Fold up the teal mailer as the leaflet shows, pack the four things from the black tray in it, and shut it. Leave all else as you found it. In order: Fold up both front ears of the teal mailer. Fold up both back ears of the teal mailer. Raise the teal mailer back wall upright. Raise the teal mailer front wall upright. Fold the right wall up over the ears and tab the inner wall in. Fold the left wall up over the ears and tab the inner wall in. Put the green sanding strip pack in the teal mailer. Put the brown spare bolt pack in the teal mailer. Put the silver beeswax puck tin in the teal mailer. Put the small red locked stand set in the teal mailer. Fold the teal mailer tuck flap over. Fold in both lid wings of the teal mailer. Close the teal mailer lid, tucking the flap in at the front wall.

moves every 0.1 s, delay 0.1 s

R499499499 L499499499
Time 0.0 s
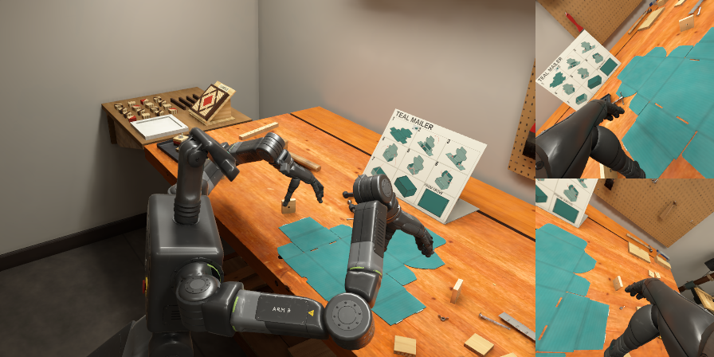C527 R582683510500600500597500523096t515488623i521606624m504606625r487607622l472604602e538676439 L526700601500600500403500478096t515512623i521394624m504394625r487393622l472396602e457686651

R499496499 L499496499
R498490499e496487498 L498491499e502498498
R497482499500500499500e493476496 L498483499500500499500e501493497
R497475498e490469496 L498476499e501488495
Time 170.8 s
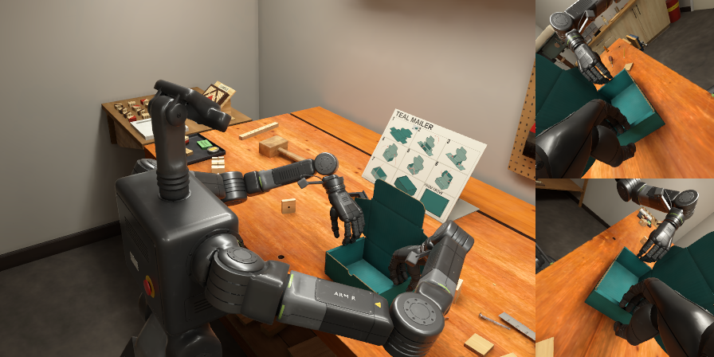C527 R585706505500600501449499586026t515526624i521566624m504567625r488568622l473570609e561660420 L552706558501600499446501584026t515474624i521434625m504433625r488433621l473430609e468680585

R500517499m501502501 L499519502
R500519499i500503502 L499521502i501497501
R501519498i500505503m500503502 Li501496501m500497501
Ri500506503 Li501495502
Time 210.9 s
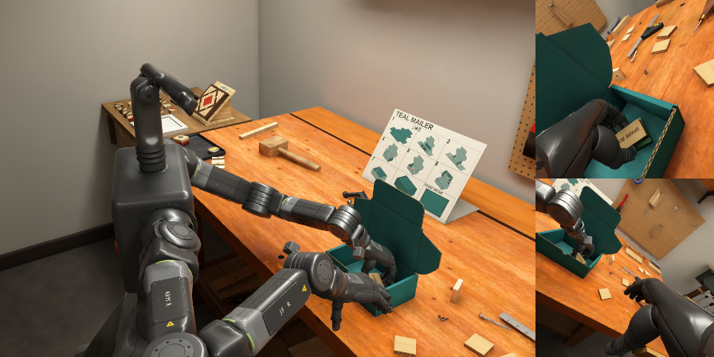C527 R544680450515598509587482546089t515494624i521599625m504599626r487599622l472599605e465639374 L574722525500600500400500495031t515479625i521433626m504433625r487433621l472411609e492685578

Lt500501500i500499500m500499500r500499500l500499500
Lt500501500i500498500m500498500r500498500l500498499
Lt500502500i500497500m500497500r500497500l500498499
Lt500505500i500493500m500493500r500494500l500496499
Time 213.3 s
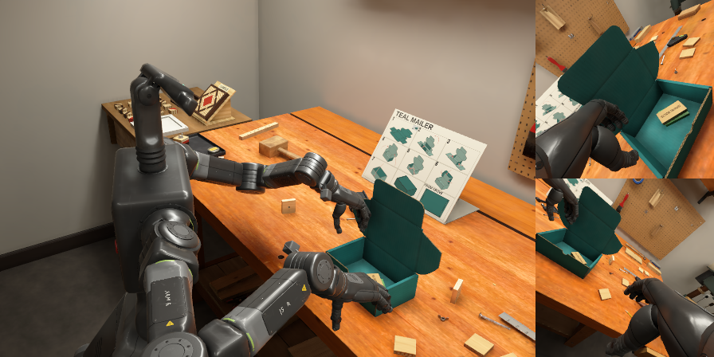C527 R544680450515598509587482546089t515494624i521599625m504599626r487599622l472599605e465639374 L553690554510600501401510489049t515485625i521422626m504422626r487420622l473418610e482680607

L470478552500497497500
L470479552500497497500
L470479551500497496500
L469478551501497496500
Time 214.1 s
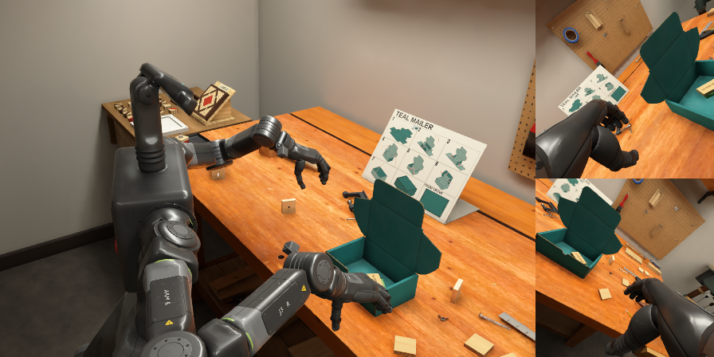C527 R544680450515598509587482546089t515494624i521599625m504599626r487599622l472599605e465639374 L531675590519598504404519482049t515485625i521422626m504422626r487420622l473418610e455673633

L470479551500497496500
L471480549501497496500
L477483539
L484488527500499498500
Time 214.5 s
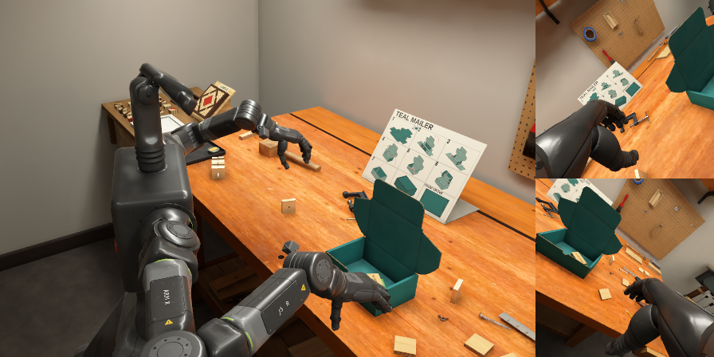C527 R544680451516598509587482546089t515494624i521599625m504599626r487599622l472599605e465639374 L518666610524597506406525478049t515485625i521422626m504422626r487420622l473418610e425659644

L493493515
hold
hold
hold
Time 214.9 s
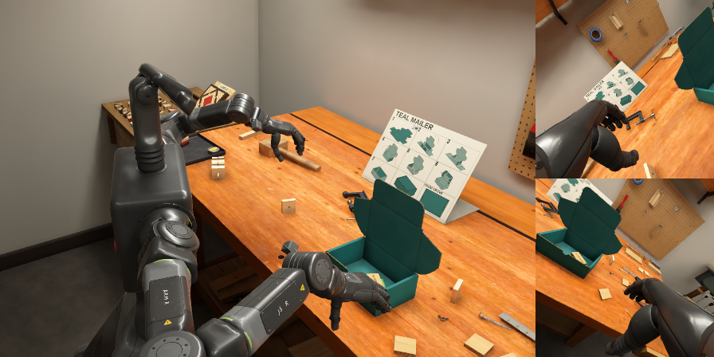C527 R544680450516598509587482546089t515494624i521599625m504599626r487599622l472599605e465639374 L516664613525597505406526478049t515485625i521422626m504422626r487420622l473418610e418653645

hold
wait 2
L501501500
hold
hold
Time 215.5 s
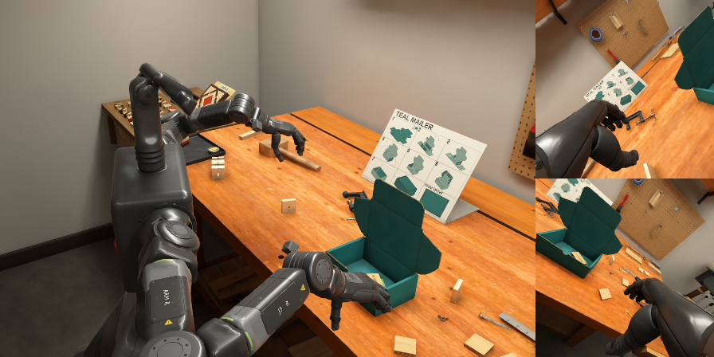C527 R544680451516598509587482546089t515494624i521599625m504599626r487599622l472599605e465639374 L516665614525597505406526478049t515485625i521422626m504422626r487420622l473418610e418653644

L501500500
hold
hold
B500502501
B501506505
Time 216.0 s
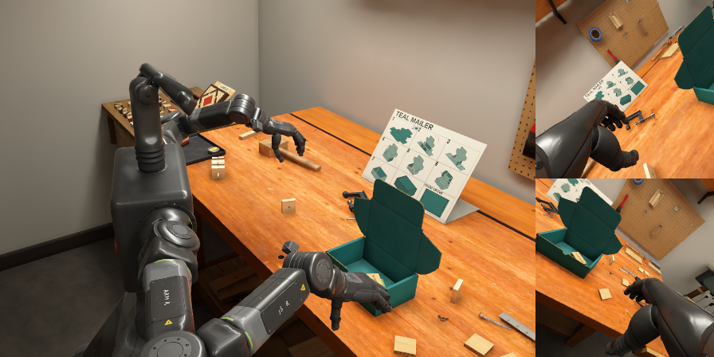C527 R544680451516598509587482546089t515494624i521599625m504599626r487599622l472599605e465639374 L516665613525597505406526478049t515485625i521422626m504422626r487420622l473418610e418653644

B501512511
B502519517
B503527522
B503534528
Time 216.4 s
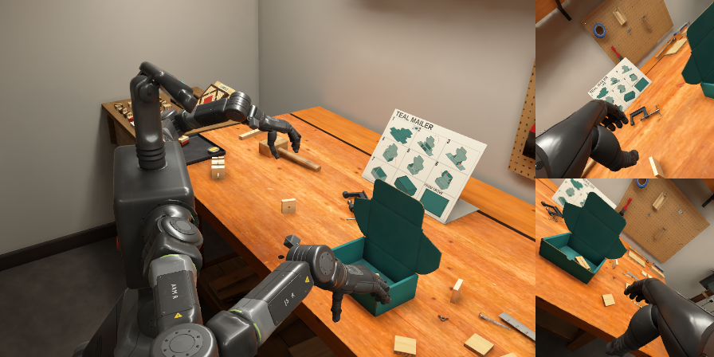C527 R545680462515598510585482550089t515494624i521599625m504599626r487599622l472599605e470639384 L510664624525597507407526474049t515485625i521422626m504422626r487420622l473418610e411653651

B503539533
L500500502 B504544537
B504549542
B504553546
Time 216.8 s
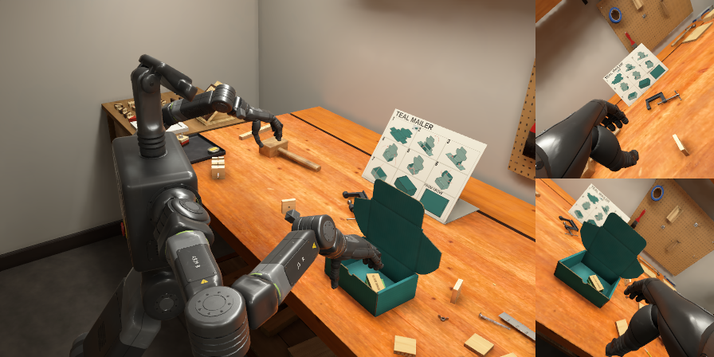C527 R547680489514598511580482558089t515494624i521599625m504599626r487599622l472599605e478639400 L497665646524597509410526465049t515485625i521422626m504422626r487420622l473418610e398653662

B504558549
B504561551
B504565555
B504566557
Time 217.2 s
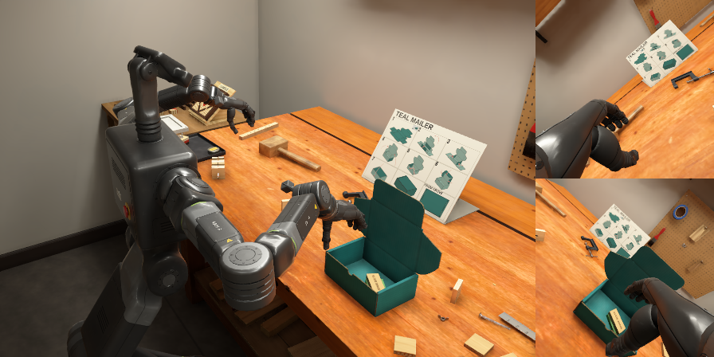C527 R544680530512598513570482569089t515494624i521599625m504599626r487599622l472599605e488639431 L472665679523597512416526453049t515485625i521422626m504422626r487420622l473418610e372653679

B505568557
B505569558
B504569558
B504567558
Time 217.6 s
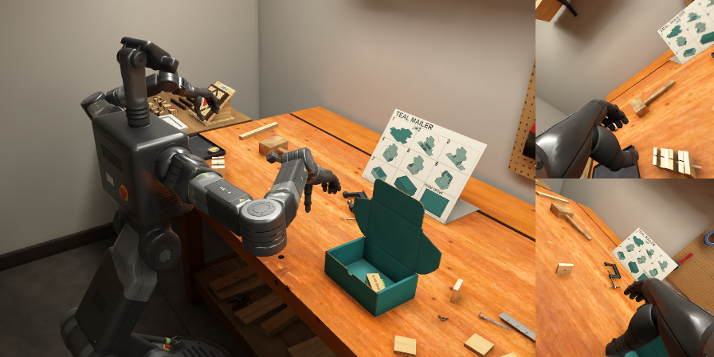C527 R531680583510598515556482581089t515494624i521599625m504599626r487599622l472599605e495639479 L431665715520597516427526437049t515485625i521422626m504422626r487420622l473418610e330654698

B504566557
B504565555
B504564553
B504560551
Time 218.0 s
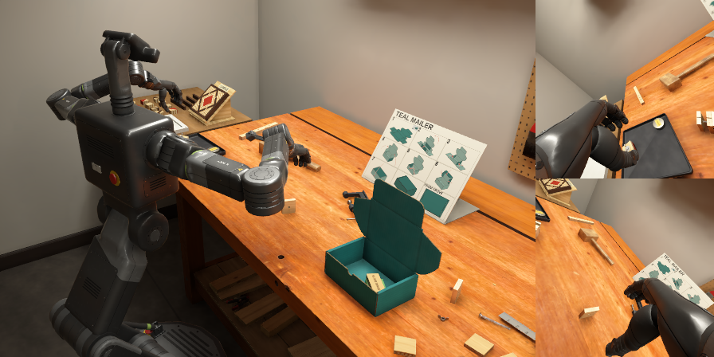C527 R514680620507598516543482588089t515494624i521599625m504599626r487599622l472599605e495639508 L397665737517597519436526427049t515485625i521422626m504422626r487420622l473418610e303654704

B504555547
B504551543
B504546539
B504541536
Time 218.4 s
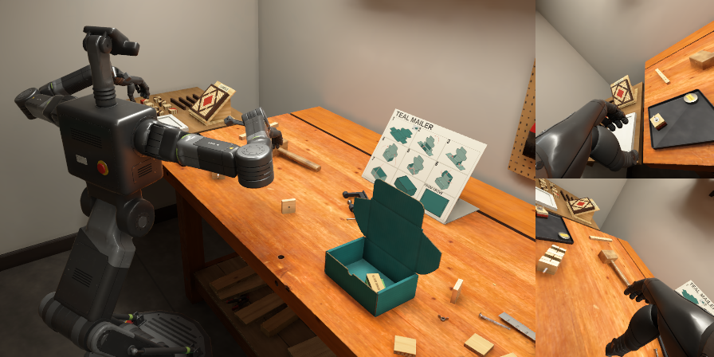C527 R493680654505598517531482593089t515494624i521599625m504599626r487599622l472599605e490639540 L361665753515597521447526419049t515485625i521422626m504422626r487420622l473418610e273654708

B503534530
B503529525
B502523519
B502516514
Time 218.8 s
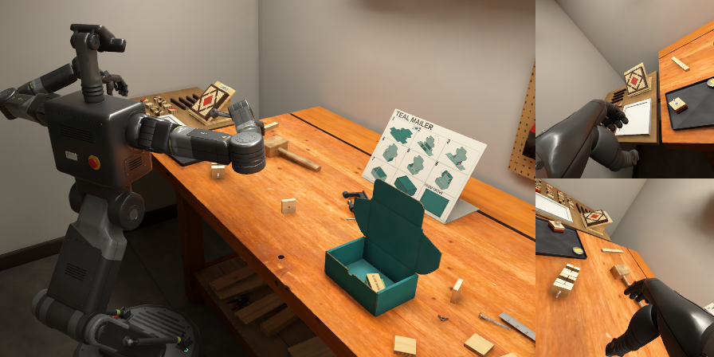C527 R478680673504598517522482596089t515494624i521599625m504599626r487599622l472599605e483639564 L337665760513597522454526415049t515485625i521422626m504422626r487420622l473418610e250654707

B501510508
hold
hold
hold
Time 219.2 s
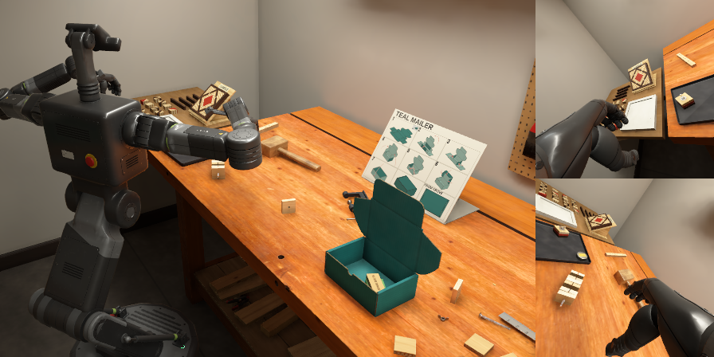C527 R475680676504598517521482596089t515494624i521599625m504599626r487599622l472599605e482639567 L334665761512597523456526414049t515485625i521422626m504422626r487420622l473418610e247654707

hold
hold
hold
R491505521498498497500t500504500i500495500m500496500r500496500l500497501
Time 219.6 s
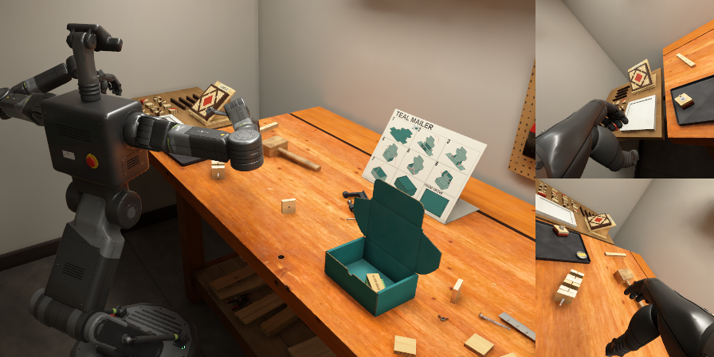C527 R476680676504598518521482596089t515494624i521599625m504599626r487599622l472599605e482639567 L334665761512597523456526414049t515485625i521422626m504422626r487420622l473418610e247654707

R483511541496497495500t500510500i500489500m500491500r500490500l500492503
R477516555495496493500t500511500i500488500m500489500r500489500l500492503
R477516557495496493500t500509500i500495500m500496500r500496500l500493503
R476515556496496493500t500503500i500497500m500495500r500495500
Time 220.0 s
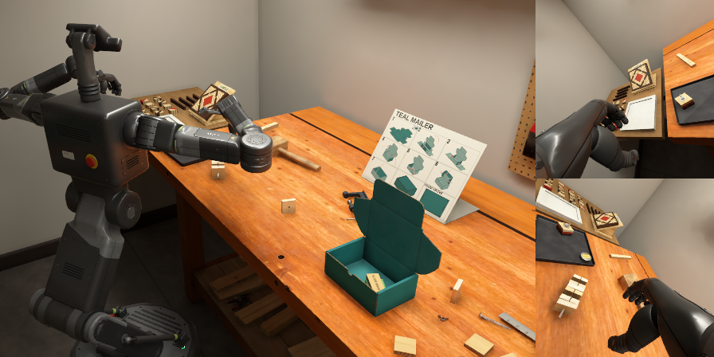C527 R469684690509599513516485598069t515504625i521587625m504589626r487590622l472591608e489649584 L334665761512597523456526414049t515485625i521422626m504422626r487420622l473418610e247654707

R475514555496496492500m500499500r500497500e504527578
R475514555496496492500t500504500i500496500m500498499
R475515555496495492500t500499500i500499500
R476515554496495493500t500504500i500497500m500498500
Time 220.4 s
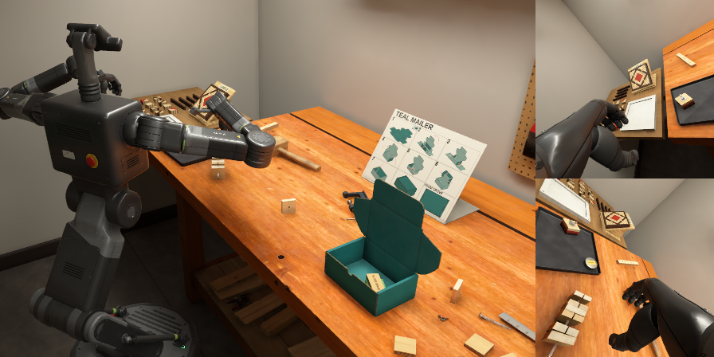C527 R458691714520598508509490599063t515508625i521585625m504587625r488587622l472588610e489662621 L334665761512597523456526414049t515485625i521422626m504422626r487420622l473418610e247653707

R476515554496495493500t500500499i500501500
R476515554496496493500
R476516554496496493500t500499500
R476516552496496493500e471500555
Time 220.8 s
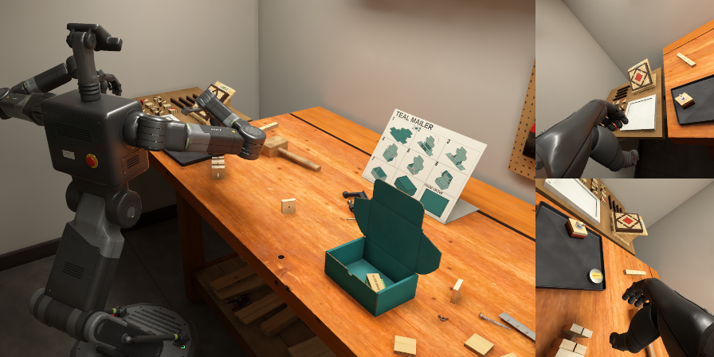C527 R448697734528596503502496600062t515508624i521585625m504585625r488587622l472588610e479666645 L334665761512597523456526414049t515485625i521422626m504422626r487420622l473418610e247653707

R477516552496496493500
R479520549497496495500
R481524545499498497500
R486523534500499498500
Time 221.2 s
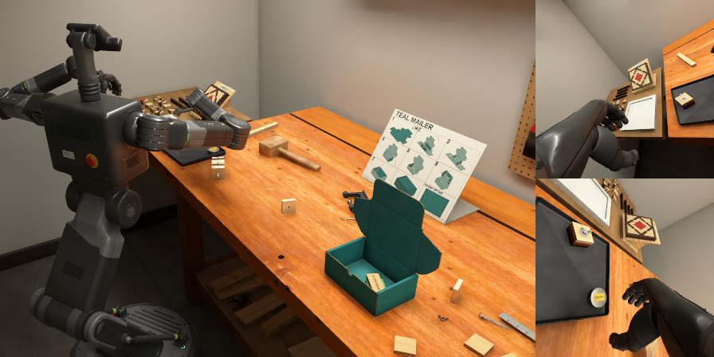C527 R440704751535594500498501600062t515508625i521585625m504585625r488587622l472588610e469665659 L333665762512597523456526414049t515485625i521422626m504422626r487420622l473418610e247654707

R491518522
R496509510
hold
R501500499
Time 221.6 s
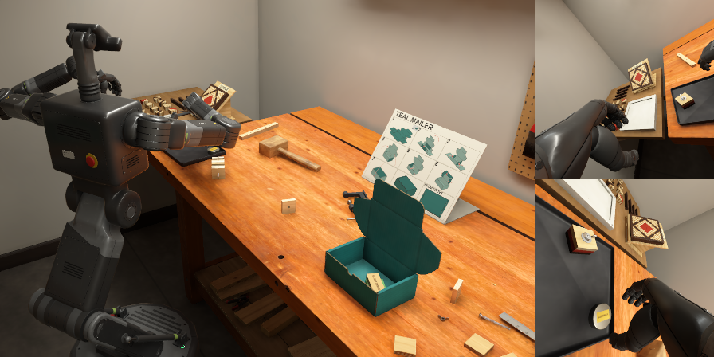C527 R436710760537593500498501600062t515508625i521585625m504585625r488587622l472588610e460668667 L334665761512597523456526414049t515485625i521422626m504422626r487420622l473418610e247654707

hold
hold
hold
hold
R502499497
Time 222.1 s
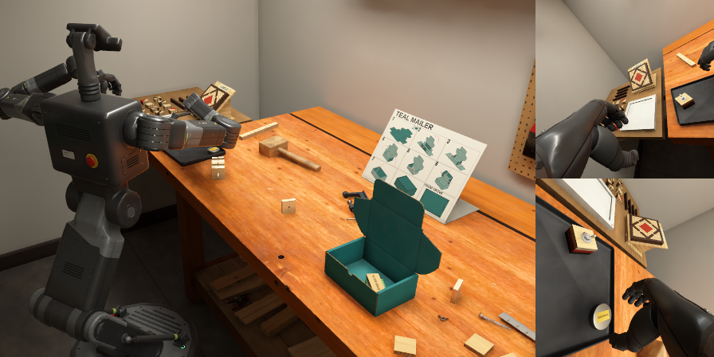C527 R436710760536593500498500600062t515508625i521585625m504585625r488587622l472588610e460668667 L334665761512597523456526414049t515485625i521422626m504422626r487420622l473418610e247654707

hold
hold
hold
R500513498501500501500
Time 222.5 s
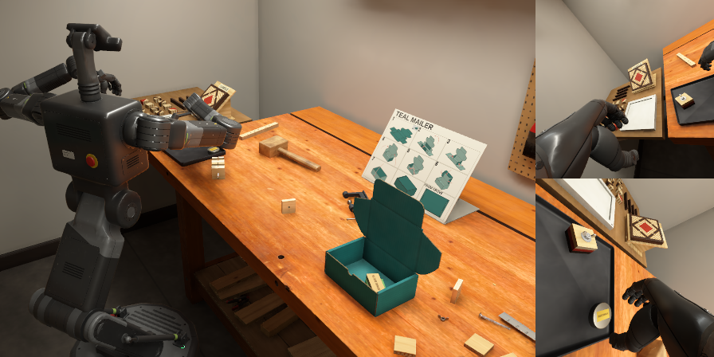C527 R437710759536593501498500600062t515508625i521585625m504585625r488587622l472588610e461668667 L334665761512597523456526414049t515485625i521422626m504422626r487420622l473418610e247654707

R499527498
R499531498
R500523499
R500516499
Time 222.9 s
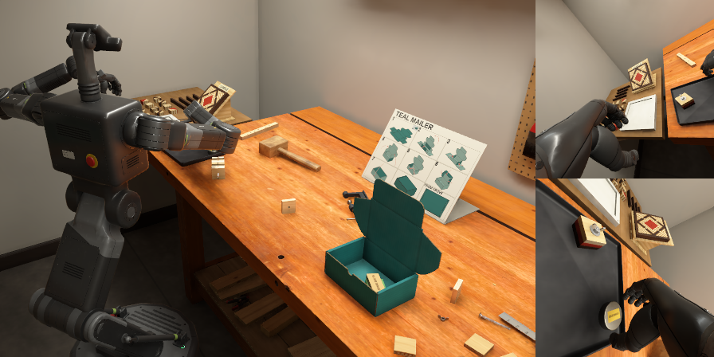C527 R436719759535594501498500600062t515508625i521585625m504585625r488587622l472588610e460672665 L334665761512597523456526414049t515485625i521422626m504422626r487420622l473418610e247654707

R500514498
R500511498
R500509499
Rm500501500
